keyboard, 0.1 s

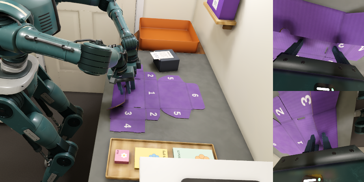R -6 692 888, 22 97 7, -97 22 4, 24. L 32 722 1018, 15 99 -1, 3 0 100, 100. Base. Camera 738, 4 61 79, 100 -7 0

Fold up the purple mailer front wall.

-
